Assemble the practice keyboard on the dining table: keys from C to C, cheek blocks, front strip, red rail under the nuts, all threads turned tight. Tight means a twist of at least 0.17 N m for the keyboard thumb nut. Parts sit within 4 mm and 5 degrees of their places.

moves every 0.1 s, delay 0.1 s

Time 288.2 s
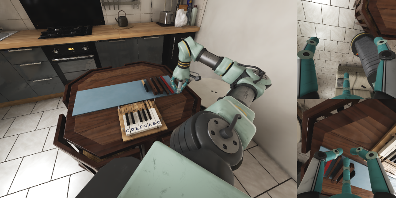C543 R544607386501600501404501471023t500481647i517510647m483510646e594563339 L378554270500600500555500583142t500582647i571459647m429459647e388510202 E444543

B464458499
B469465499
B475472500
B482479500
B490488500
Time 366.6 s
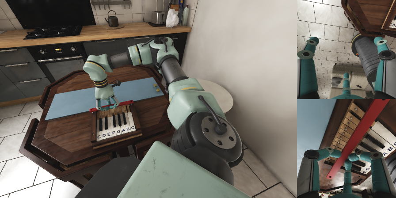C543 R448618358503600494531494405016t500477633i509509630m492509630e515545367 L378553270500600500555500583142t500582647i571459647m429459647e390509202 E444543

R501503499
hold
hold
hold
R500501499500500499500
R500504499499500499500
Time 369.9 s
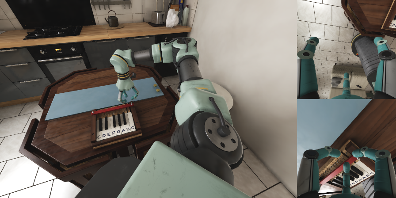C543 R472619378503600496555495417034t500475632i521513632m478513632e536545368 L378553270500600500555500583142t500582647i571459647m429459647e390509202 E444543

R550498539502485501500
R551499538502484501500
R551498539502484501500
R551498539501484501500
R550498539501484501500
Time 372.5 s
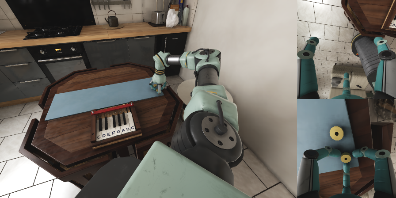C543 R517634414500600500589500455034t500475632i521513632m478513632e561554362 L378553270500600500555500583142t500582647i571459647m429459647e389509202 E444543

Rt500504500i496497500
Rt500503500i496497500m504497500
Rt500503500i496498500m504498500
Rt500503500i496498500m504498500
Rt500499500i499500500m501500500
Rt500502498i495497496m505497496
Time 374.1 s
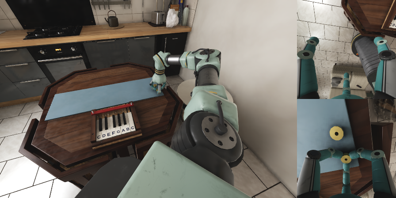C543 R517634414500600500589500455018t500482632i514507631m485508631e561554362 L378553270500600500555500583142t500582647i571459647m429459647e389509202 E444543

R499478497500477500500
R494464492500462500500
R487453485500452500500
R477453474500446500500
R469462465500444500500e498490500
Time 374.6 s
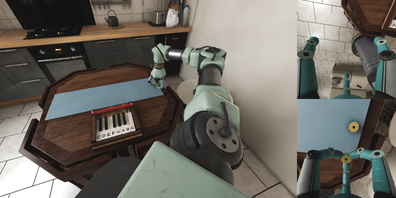C543 R514620411500600500600500502018t500482632i514507631m485508631e563552361 L378553270500600500555500583142t500582647i571459647m429459647e389509201 E444543

R462477457500443500500e493490502
R458488453500443500500e488488504
R456496451500444500500e484491506
R456498451500444500500e477489508
R456498451499444500500
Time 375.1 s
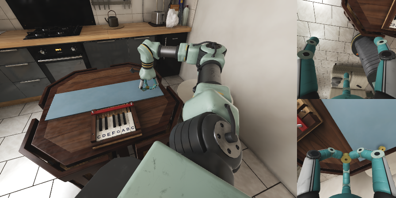C543 R497612392500600501561499579018t500482632i514507631m485508631e562548362 L378553270500600500555500583142t500582647i571459647m429459647e389509202 E444543

R457498451499444500500
R460498454499444500500
R464499459499446501500
R475503471500453501500
R486507483500463501500
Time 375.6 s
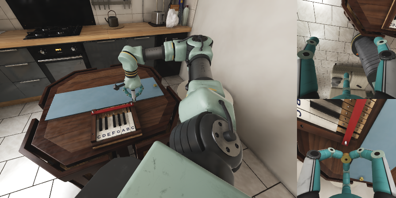C543 R478613372500600500478500597018t500482632i514507631m485508631e549543365 L378553270500600500555500583142t500582647i571459647m429459647e390509202 E444543

R495507492500478500500
R499504497
hold
hold
R500499499
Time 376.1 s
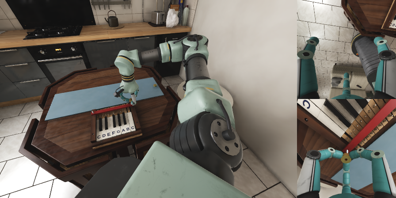C543 R476615369500600500453500588018t500482632i514507631m485508631e545542366 L378553270500600500555500583142t500582647i571459647m429459647e390509202 E444543

hold
hold
hold
R499500499500488501500
R498502499500477501500
R498503499500469500500
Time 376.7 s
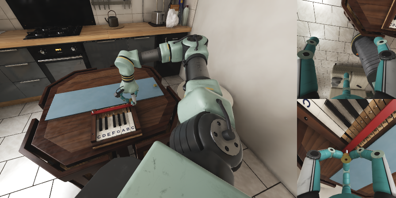C543 R476616369500600500446500584018t500482632i514507631m485508631e545543366 L378553270500600500555500583142t500582647i571459647m429459647e390509202 E444543

R499502499500470500500
R500501499500479500500
R501501499
R501502499
R501502499
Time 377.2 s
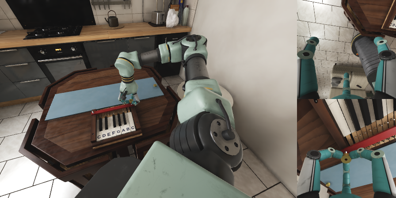C543 R475618369500600500422500562018t500482632i514507631m485508631e544543366 L378553270500600500555500583142t500582647i571459647m429459647e390509202 E444543

R500502499501500500500t500507495i489496494m510493493
R500502499
hold
hold
R500499498
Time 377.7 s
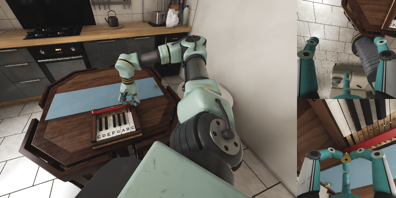C543 R475619369500600500422500562018t500482631i514509631m484507631e544543366 L378553270500600500555500583142t500582647i571459647m429459647e390509202 E444543

hold
hold
R500501499i491494494m512495493
R500503499
R500504499e494499501
R500503499500502500500e494499501
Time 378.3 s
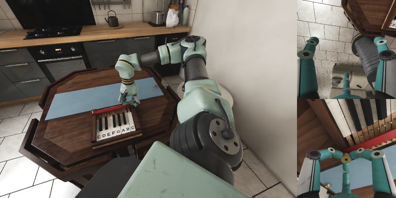C543 R475620369500600500422500562018t500482631i514508631m485508631e544544367 L378553270500600500555500583142t500582647i571459647m429459647e390509202 E444543

R500501499500513500500e495500501
R500500499500528500500
R500499499500546500500
R499499498500559500500
R499499498500567500500
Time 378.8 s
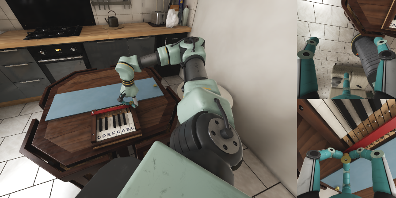C543 R475622369500600500443500582018t500482631i514507631m485509631e543545367 L378554270500600500555500583142t500582647i571459647m429459647e389510202 E444543

R499499499500569500500e497505501
R499499499500570500500
R499499499500570500500
R499499499500570500500
R499499499500570500500e499502500
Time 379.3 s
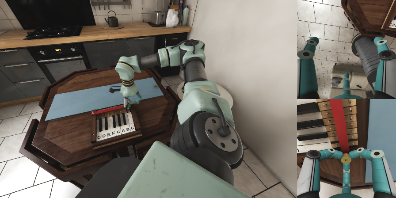C543 R475622369500600500545500590018t500482630i514507631m485509631e544547367 L378554270500600500555500583142t500582647i571459647m429459647e389510202 E444543

R499499499500570500500t500506497i489496494m510492493
R498498499500570500500
R499498500500570500500
R499499500500570500500
R499499499501570500500m511491492
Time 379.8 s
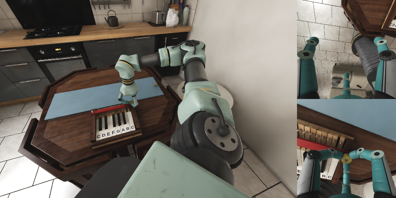C543 R475621369500600499600500502018t500483630i514508632m485509632e544548367 L378552270500600500555500583142t500582647i571459647m429459647e390509202 E444543

R499499499501570500500
R499499499500570500500i489495493
R499499500500570500500e497504501
R499499500500570500500
R499499500500569500500
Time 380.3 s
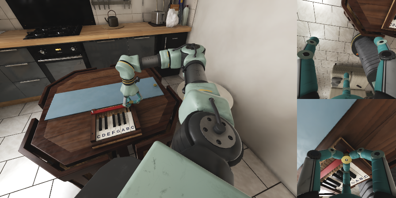C543 R475621369500600499547500412018t500483631i514508632m485509631e545551367 L378553270500600500555500583142t500582647i571459647m429459647e390509202 E444543

R499499499500569500500
R499498499500570500500e498504500
R499498500500570500500
R499499500500570500500
R500499499500570500500
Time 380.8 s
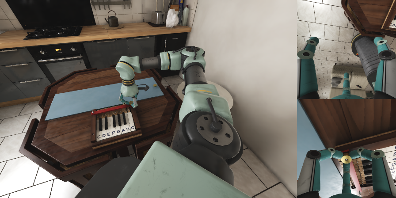C543 R476622369500600500444499417018t500482631i515507632m485508631e546553367 L378553270500600500555500583142t500582647i571459647m429459647e389509202 E444543

R500499499500568500500
R500499499500559500500e497502501
R500499499500546500500
R500498499500528500500
R500498499500513500500
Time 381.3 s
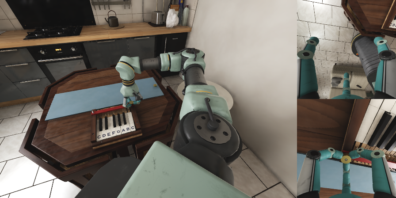C543 R475622369499600500400499500018t500482631i515507631m485508631e546555367 L378553270500600500555500583142t500582647i571459647m429459647e390509202 E444543

Ri488497493m510493493
hold
hold
R500498500500499500500t500503499i494498497m505496497
R500497501500496500500t500499500i500499500m501500500
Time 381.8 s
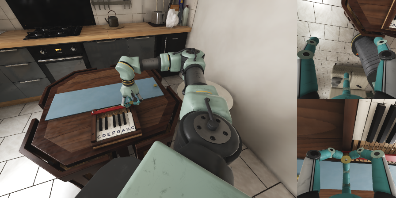C543 R475622369500600500401500511018t500482631i514507631m485508631e546555367 L378553270500600500555500583142t500582647i571459647m429459647e390509202 E444543

R500496501500485500500t500499500i501500500m499501500
R500497501500472500500t500498500i502501500m498501500
R500498500501455500500t500497499i502502499m497502499
R500498499501442500500
R500498498501434500500t500499500m498501500
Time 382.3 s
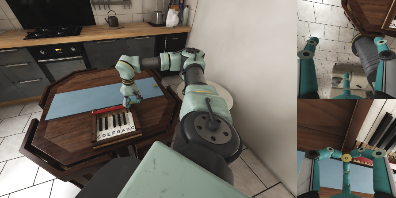C543 R475621370500600500402500481025t500478631i518509633m483509631e546555367 L378553270500600500555500583142t500582647i571459647m429459647e390509202 E444543

R500498498500432500500i501500499
R500498498500432500500e496493501 Le500501503
R501499498500432500500
R500498498500432500500
R500499498501432500500i499499500
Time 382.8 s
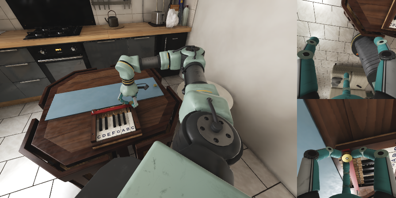C543 R475621369500600500468500405028t500477631i519510631m481510631e545552367 L378553270500600500555500583142t500582647i571459647m429459647e390509202 E444543

R500498498501432500500i501500500m499501500
R501498498501432500500t500499501i501501501m498501501
R501498499500432500500m499501501e498493500
R501499499500432500500i501501501
R501498499500432500500m499501500
